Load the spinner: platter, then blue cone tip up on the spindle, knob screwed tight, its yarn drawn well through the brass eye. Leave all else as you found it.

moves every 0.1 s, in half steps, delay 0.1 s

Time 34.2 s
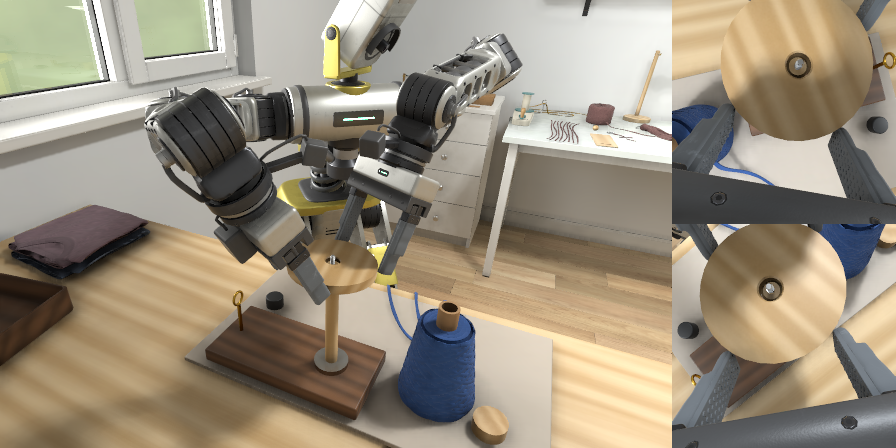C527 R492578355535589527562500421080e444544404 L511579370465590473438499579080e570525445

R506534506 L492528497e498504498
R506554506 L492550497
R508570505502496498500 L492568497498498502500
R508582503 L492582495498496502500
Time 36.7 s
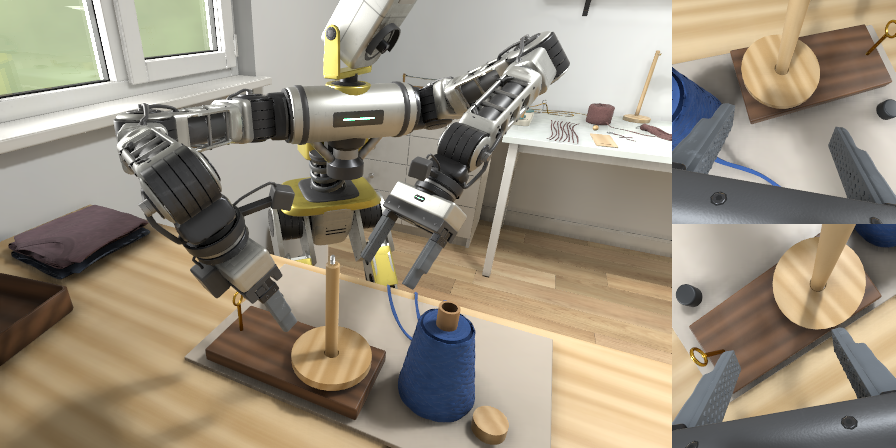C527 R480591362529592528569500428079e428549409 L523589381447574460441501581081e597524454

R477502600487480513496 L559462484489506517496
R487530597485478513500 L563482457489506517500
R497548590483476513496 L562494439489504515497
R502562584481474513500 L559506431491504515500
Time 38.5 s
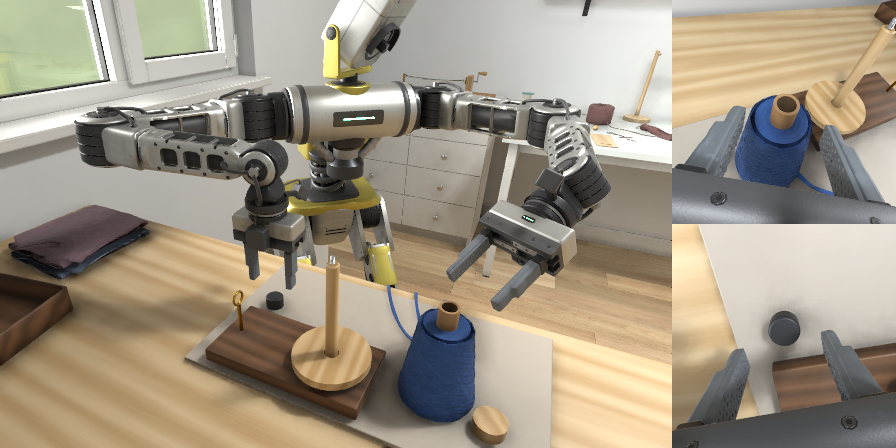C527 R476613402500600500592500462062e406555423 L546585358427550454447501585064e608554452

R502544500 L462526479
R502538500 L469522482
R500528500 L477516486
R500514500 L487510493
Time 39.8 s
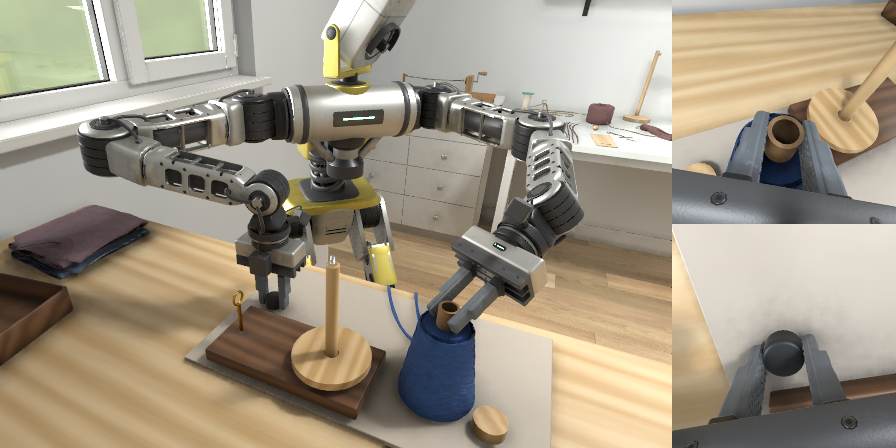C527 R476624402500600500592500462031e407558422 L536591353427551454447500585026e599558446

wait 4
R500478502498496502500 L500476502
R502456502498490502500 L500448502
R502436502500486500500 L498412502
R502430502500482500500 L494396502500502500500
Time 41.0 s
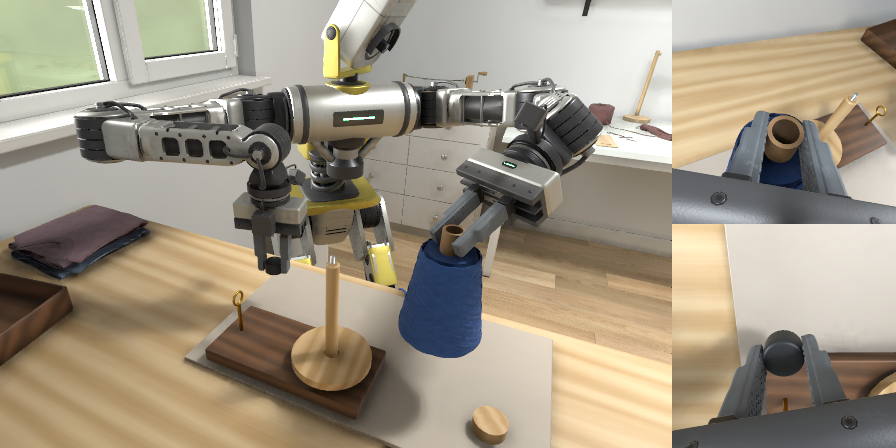C527 R477605403500600499598500481031e407552422 L534561354427551455448500585026e598544447

R510490505500474500500 L467394513500502500500
R510502505500472500500 L455400513500504500500
R510512503500468500500e510496493 L437416515
R510518499500466500500 L423436516498504502500
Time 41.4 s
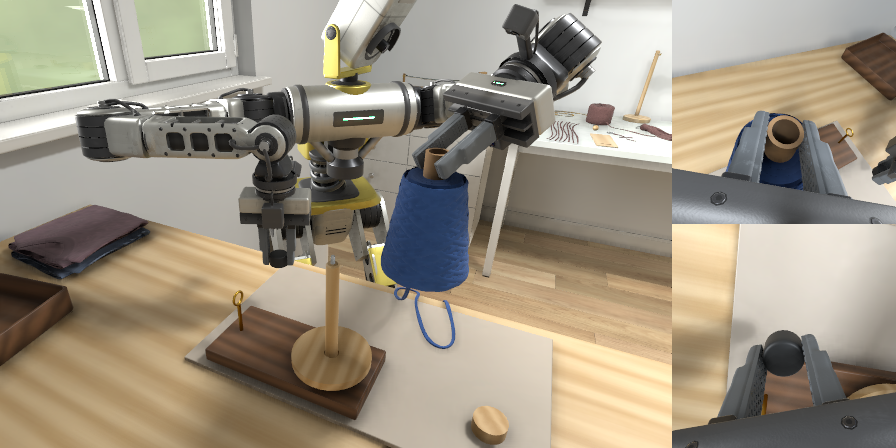C527 R479603404500600500600500501031e408552421 L525539357425551457450500587026e590533446

R507518491500464500500 L409464515498506500500
R503520488500462500500 L405490511498506500500
R503516490500464500500 L416510508500504500500
R503508492500468500500 L438518505500504500500
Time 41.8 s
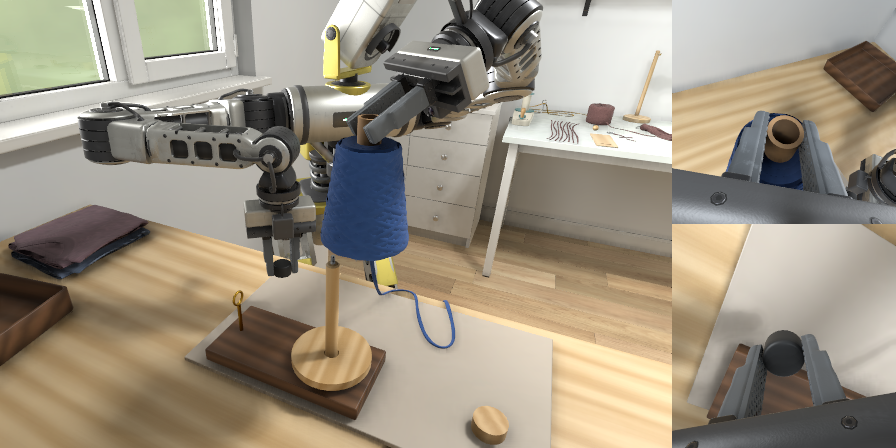C527 R480607403500600500596500528031e410552419 L506534360424551460454500589026e578529444

R504498494500476500500 L464518503
R502494496500484500500 L482516503
R502496500500492500500 L496508502
L500502500
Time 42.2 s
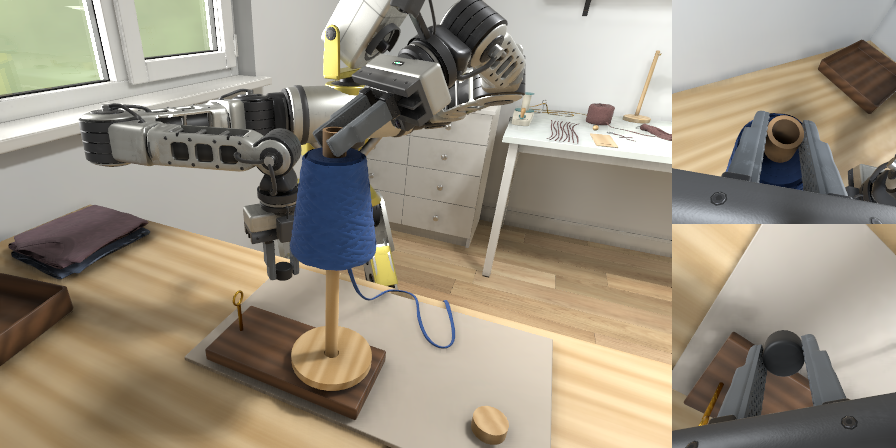C527 R481607401500600500590500543031e411553419 L499538361423551461455500589026e574530443

hold
hold
L500498502
hold
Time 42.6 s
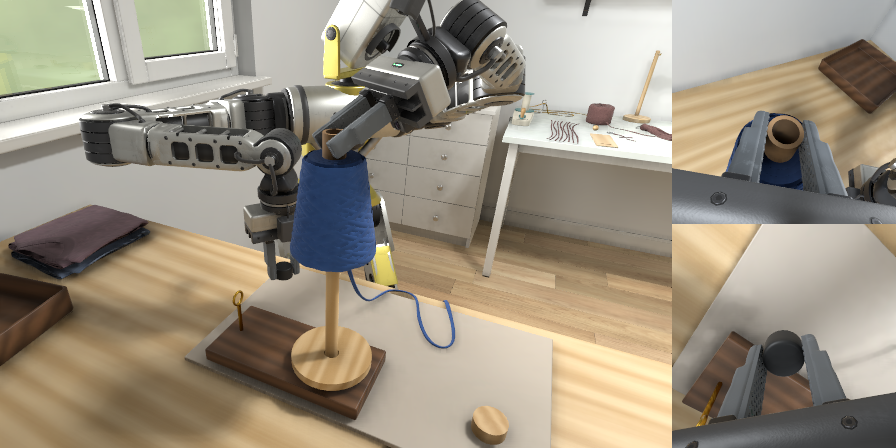C527 R481607401500600500590500544031e411553419 L499538361423551461455500589026e574531443

hold
hold
L500506502500502502500e504498502
L500514502
L502520500
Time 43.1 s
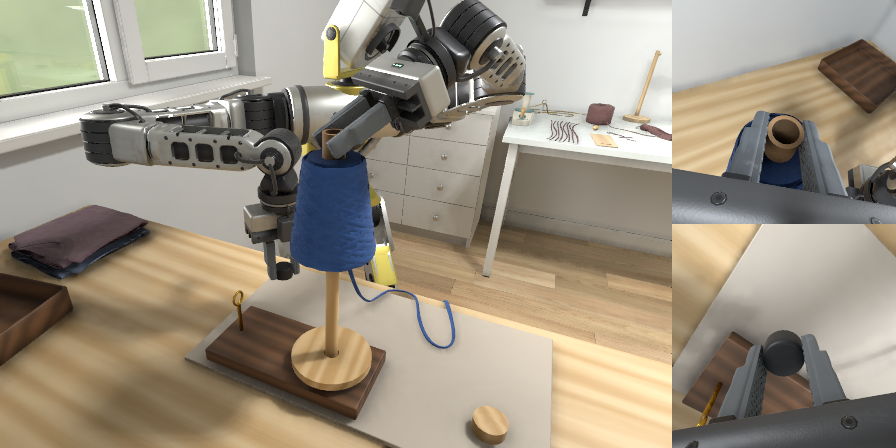C527 R481607402500600500590500544031e411553419 L499538361423551462455500589026e575530443

L502524500
L500526502
L498524502
L500514500
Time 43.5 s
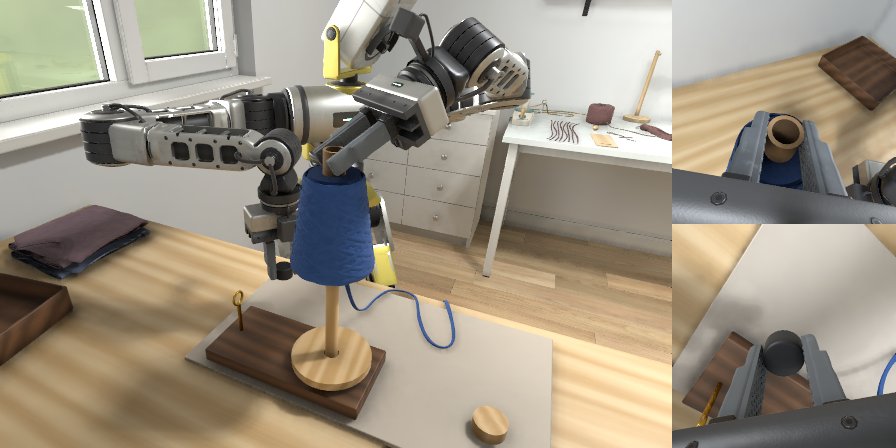C527 R481607401500600500590500544031e411553419 L499543361422550462456500590026e577533443

L500504500
hold
hold
L500522502
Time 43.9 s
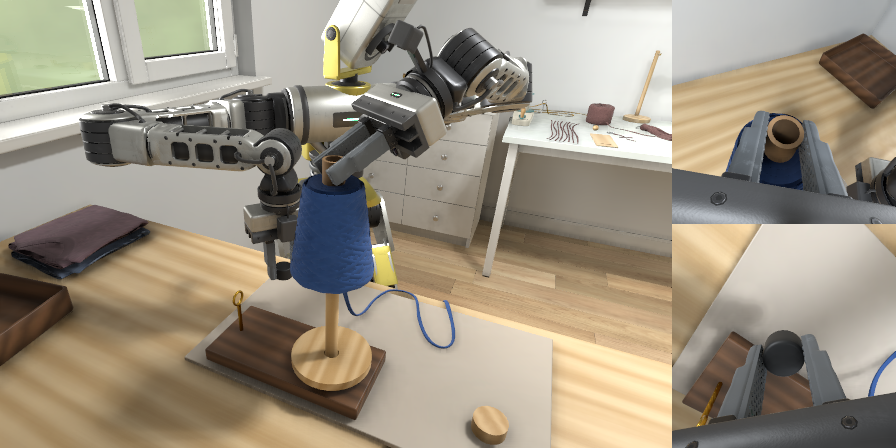C527 R481607401500600500590500544031e411553419 L499546361422550462456500590026e578534442

L500546500
L502570500
L500582500
L500590502e518542493
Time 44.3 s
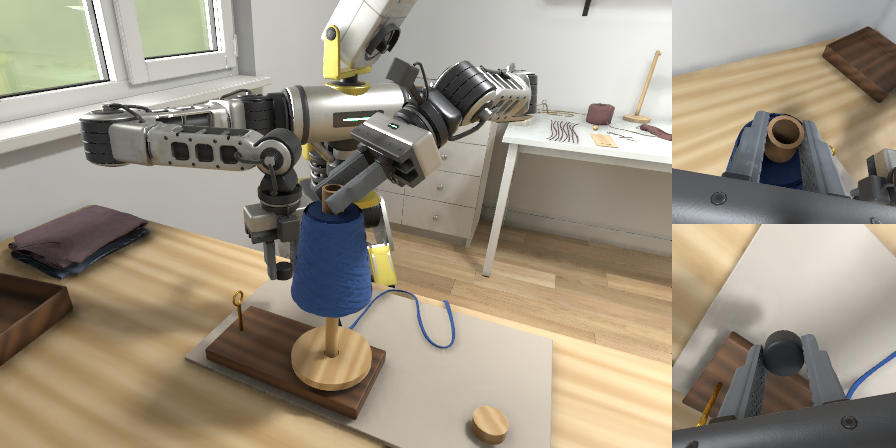C527 R481607401500600500590500544031e411553419 L499557361422550462456500590026e580538442

L500588502e514538495
L500576502
L500562500
L500544500
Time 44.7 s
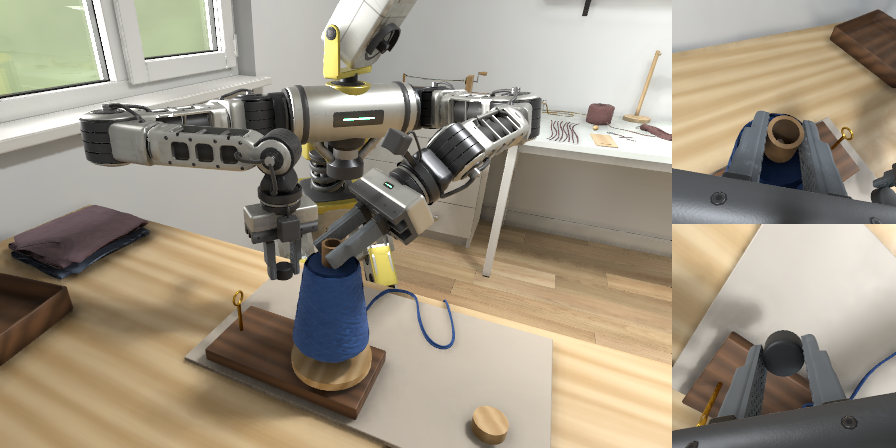C527 R481607401500600500590500544031e411553419 L499575361422550462456500590026e584547441

L500532500500500500533
L500518500
hold
hold
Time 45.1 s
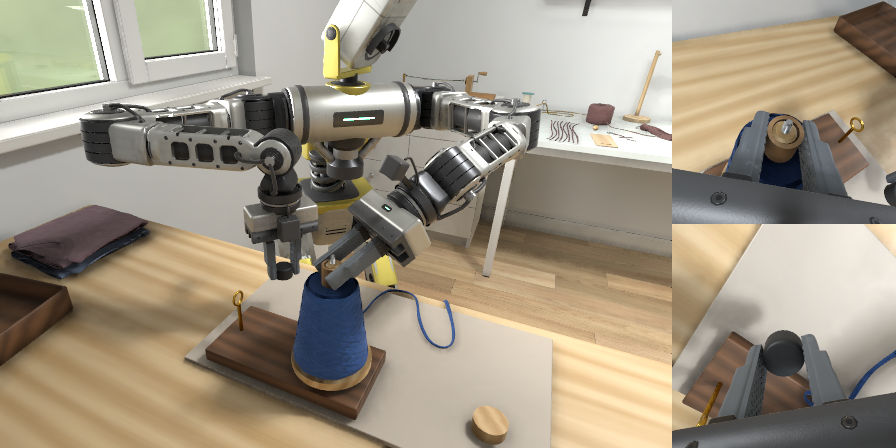C527 R481607402500600500590500544031e411553419 L499581361422550462456500590026e584551440

hold
hold
hold
hold
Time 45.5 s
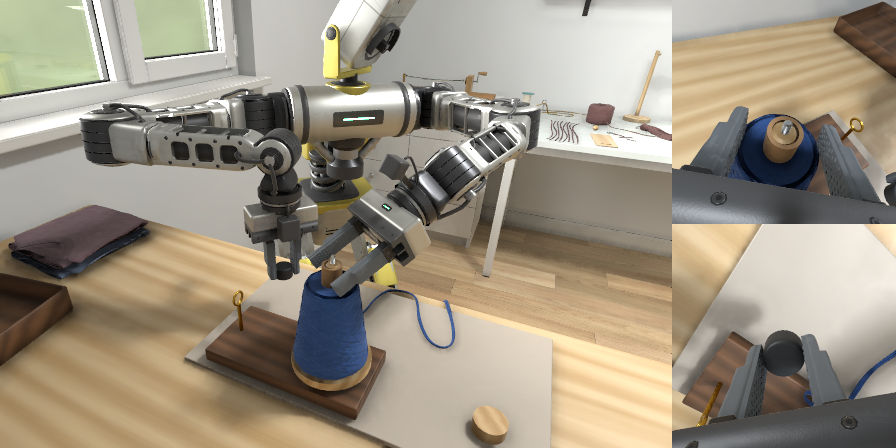C527 R481607402500600500590500544031e411553419 L499581361422550462456500590059e584551440

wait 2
R500498498500498500500 L521488510
R504494496500496500500 L544476521502502498500
R521476484500486500500 L565472533503512492500
R540458471500474500500 L574478545507524485494e546480523
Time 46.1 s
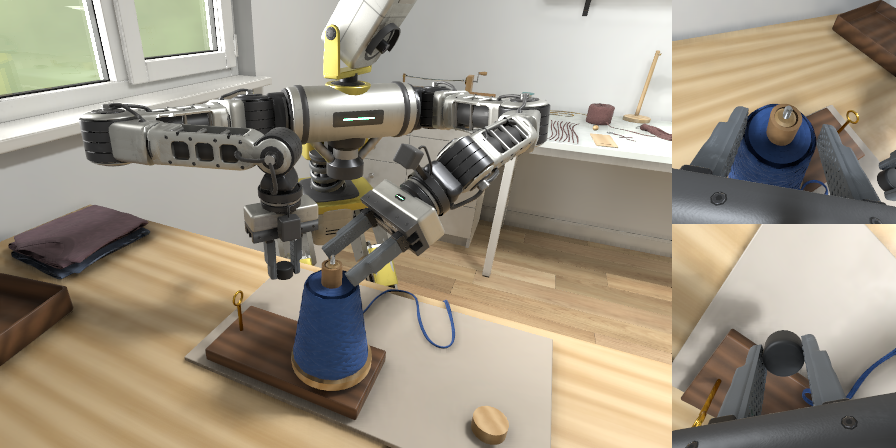C527 R482606401500600500589500546031e411552419 L505577364423551463457500590059e589550442

R556446468500468500500 L580490548507530483500e542484523
R564440473500466500500 L582500550507530481491
R568438477500466500500 L584508550505532482500
R573438481500466500500 L584512552505532482495
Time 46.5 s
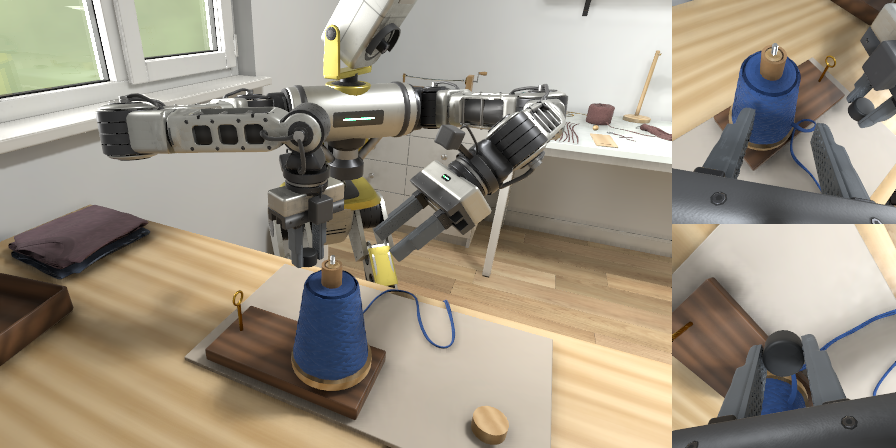C527 R494594395500600500575500566031e422548412 L522576374424562481476500597049e598546447

R575438482498466500500e578464476 L586520552505532482500
R575438480498466500500e579464482 L586522552502532480494
R567442479500466500500e571468489 L586524550500532480500
R556448476500466498500 L584524548500532480496
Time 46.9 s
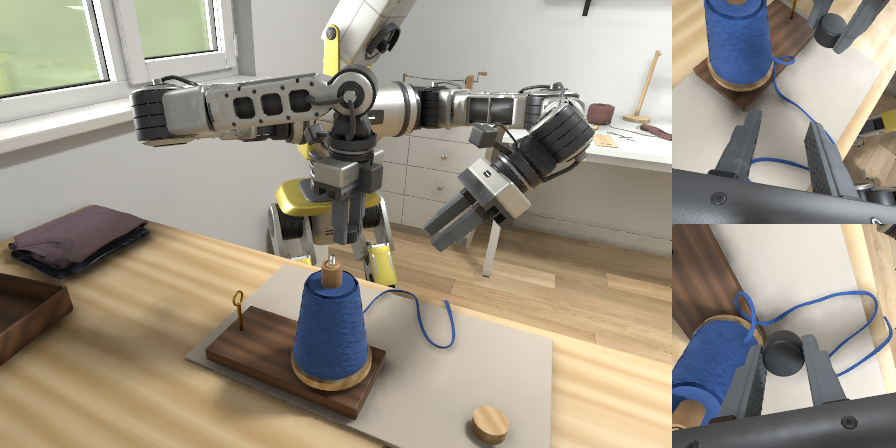C527 R511580390499600500554500584031e442539406 L542580386432574501502501600038e607546452

R544452471500466498500 L582526548500532480500
R531458464500468500500 L580528548499532482495e526492524
R515466457498468500500 L578532546497532482500
R498474452498466500500e520482504 L576532544497530482497
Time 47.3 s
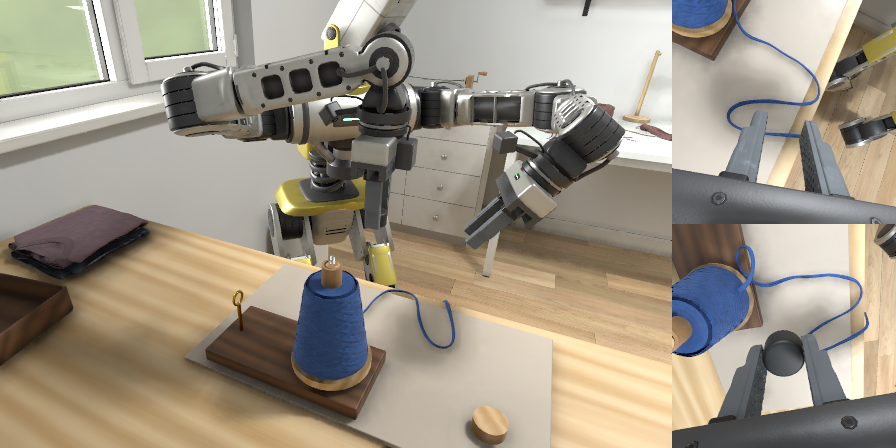C527 R518570382500600500531500595031e453535405 L560586396445582514525500597029e613545457

R478484444500466500500e504488504 L573534543495530480500
R463492437500468500500e492498503 L573534543493530481497
R455500437500470500500 L574534545493532482500
R458504445498470500500 L576534544493530484500
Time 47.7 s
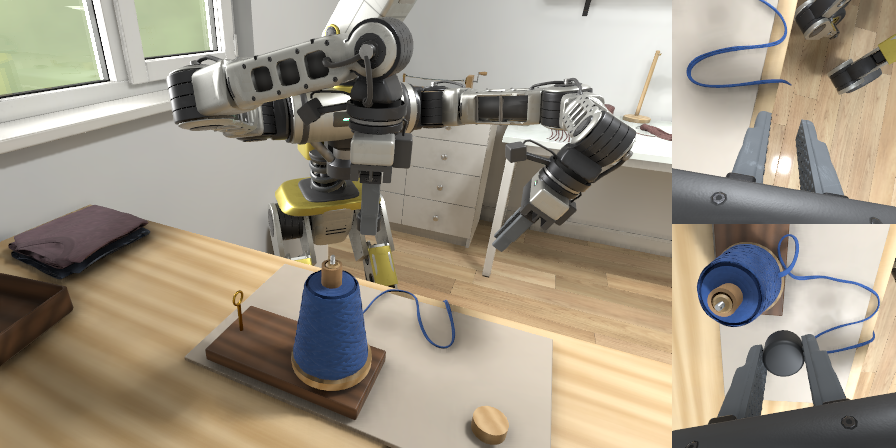C527 R513568371500600500511500599031e453534406 L574592404459589520544500590023e617546461

R469508460498472500500 L573530541493528484500
R480510473498476500500 L567524537493524486500
R489510485500482500500 L552516528493518490500
R495508492500488500500 L538510519496512494500
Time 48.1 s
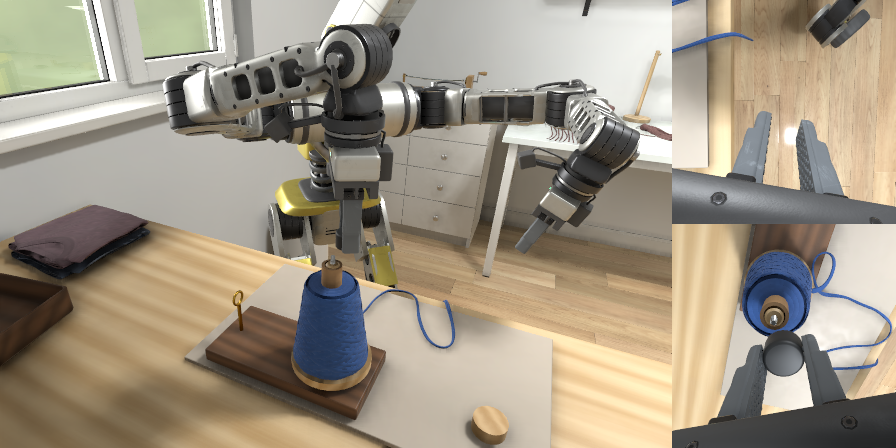C527 R507570363500600500491500600031e452536405 L589598413472594521561500580023e624547469

L519504511
hold
hold
hold
hold
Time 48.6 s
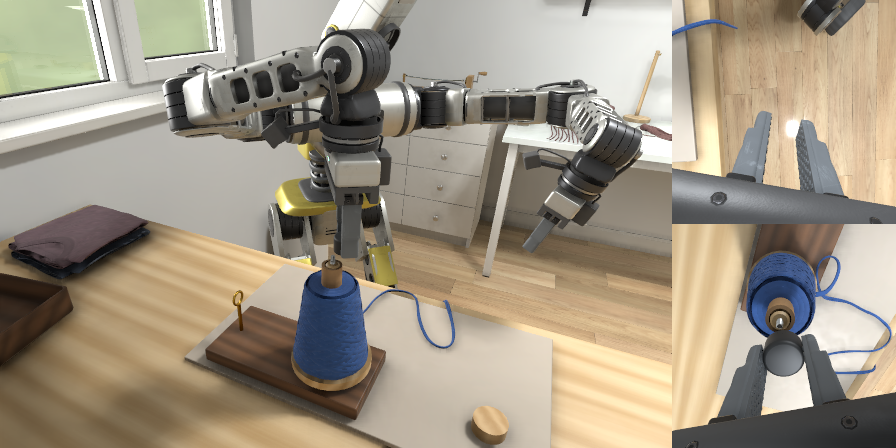C527 R506571363500600500488500599031e452536405 L592599415474594521564500577023e626548473

R486504499
R476508496
R478514496
R490516499
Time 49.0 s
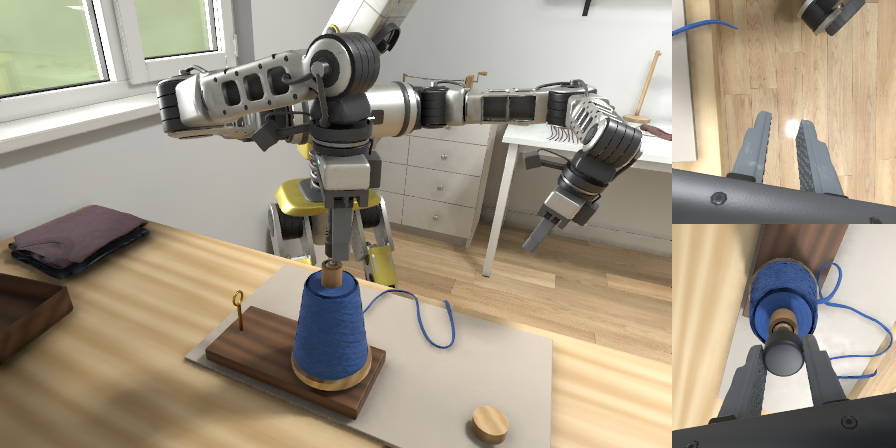C527 R503572362500600500488500599031e449537405 L592599415474594521563500577023e626548473

R498518500
R500518500502504500500
R500512500502528500500
R500506500500556500500
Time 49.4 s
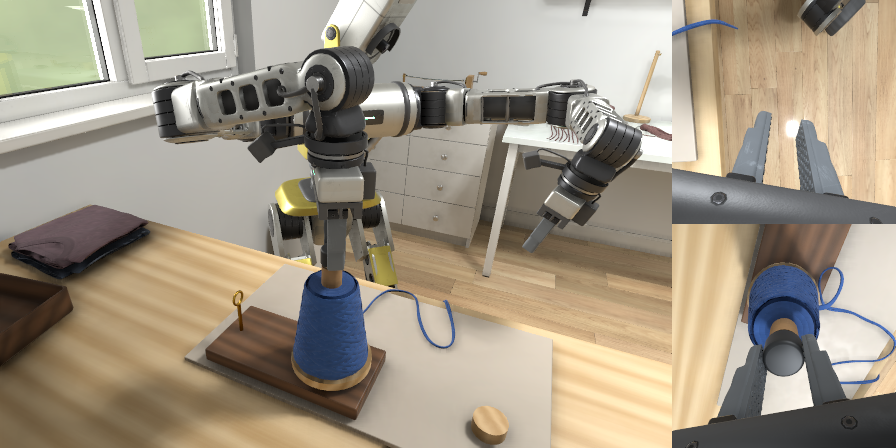C527 R502575362500600500496500600031e447539405 L592599415474594521563500577023e626548473

R500506498500580500500e498494502
R500506500500596500500
R500506500500602500500
R500506500500604500500
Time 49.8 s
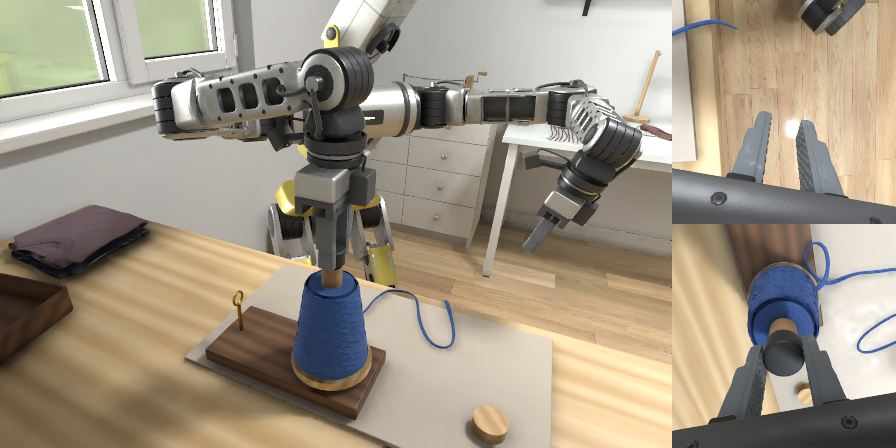C527 R502575362500600500549500587031e447538405 L592599415474594521563500577023e626548473

R500506500500604500500e498492502
R500506500500604500500
R500506500500606500500
R500506500500606500500
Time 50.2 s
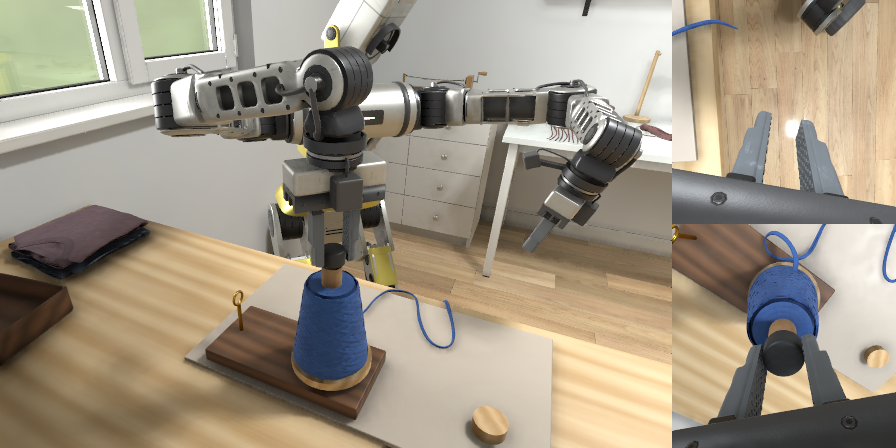C527 R502575362500600500596500529031e447537406 L592599415474594521563500577023e626548473

R500506500500604500500e498494502
R500506500502604500500
R500506500502604500500
R500506500500604500500
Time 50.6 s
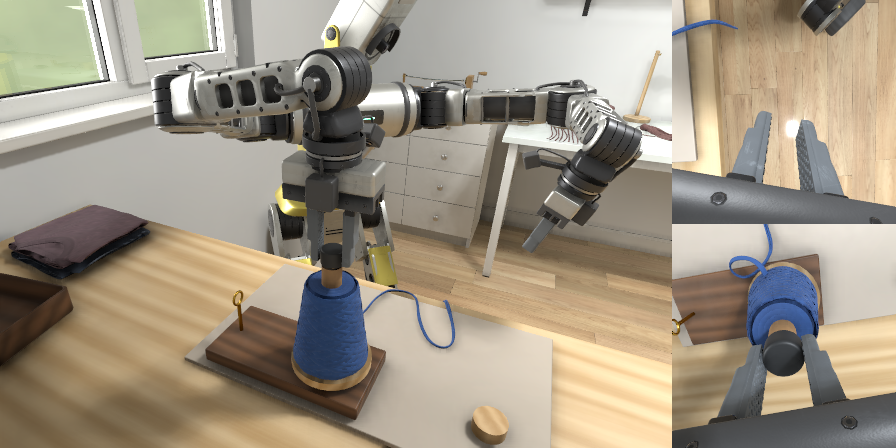C527 R502575362500600500589500455031e447536406 L592599415474594521563500577023e626548473

R500506500500604500500e498492502
R500506500500606500500
R500506500500606500500
R500506500502602500500
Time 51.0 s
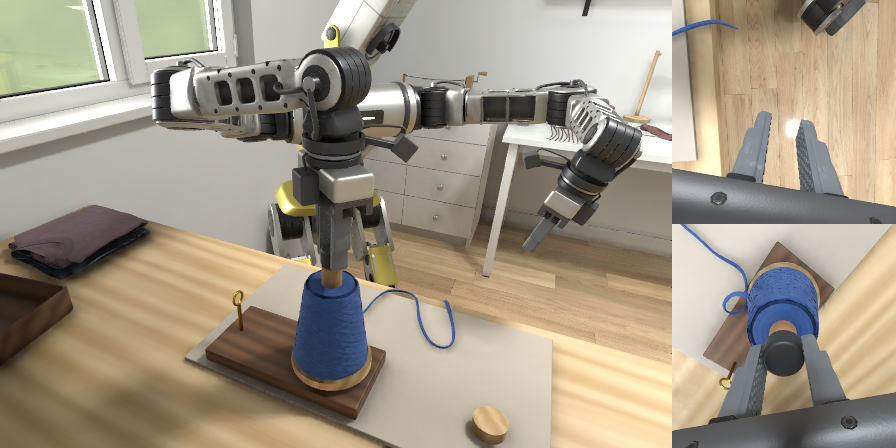C527 R502575362500600500533500406031e446535406 L592599415474594521563500577023e626548473

R500506498502590500500e502492502
R500506498500572500500
R500506498500542500500
hold
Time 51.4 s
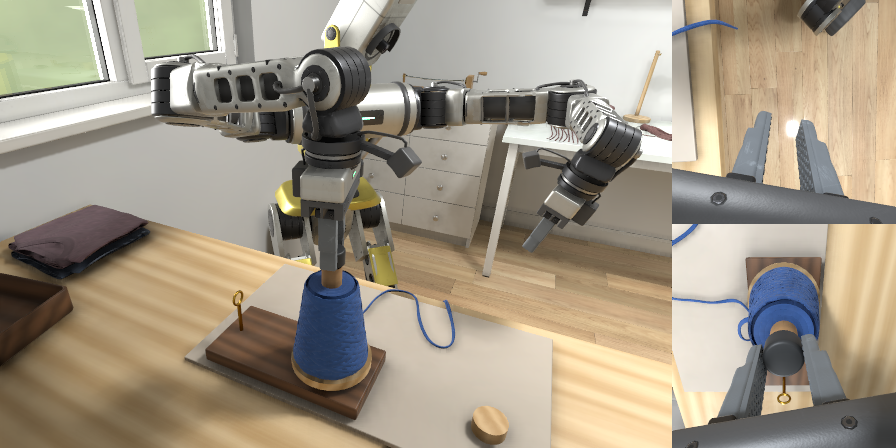C527 R502575362500600500474500404031e446533407 L592599415474594521563500577023e626548473

R500506498500504500500
hold
hold
R500506498500472500511
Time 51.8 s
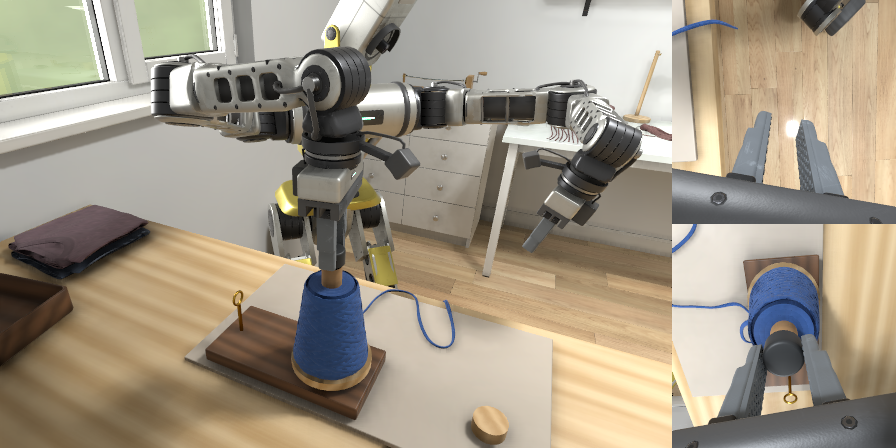C527 R502575362500600500472500404031e446533407 L592599415474594521563500577023e626548473

R500506498500440500500
R500502498502414500500
R502498500500400500500e504502498
R502500500500392500500
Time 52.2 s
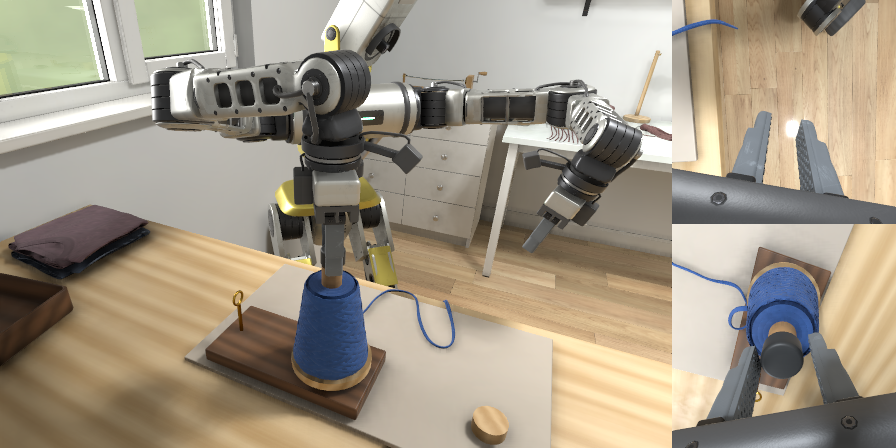C527 R502576362500600500519500402042e446535406 L592599415474594521563500577023e626548473

R500500500500390500500
R498500500500392500500
R500500500500392500500e498502500
R500500500500392500500
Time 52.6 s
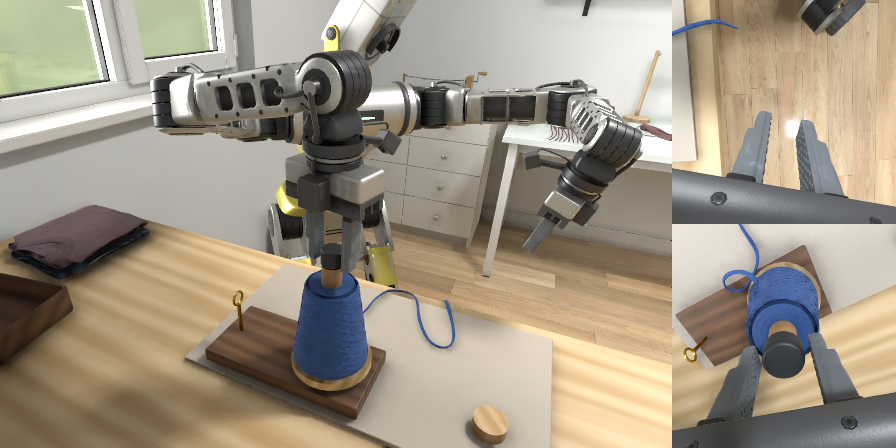C527 R502576362500600500584500446042e446536406 L592599415474594521563500577023e626548473

R500500500500390500500
R500502500500390500500
R500500500500392500500e500502500
R500500500500392500500
